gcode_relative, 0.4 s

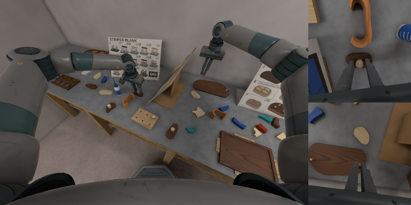R 742 -346 138, 0 0 -100, 42 91 0, 8. L 673 118 30, 17 -8 -98, 41 91 0, 32. Base. Head 0 52. Camera 133 -1 579, 62 0 -79, 0 -100 0

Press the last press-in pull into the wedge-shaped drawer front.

T1 G91 G1 X0.0 Y0.0 Z0.0 A0.0 B0.0 C0.0 S0.0
T2 G91 G1 X-39.2 Y-8.8 Z47.4 A0.0 B0.0 C-2.3 S32.2
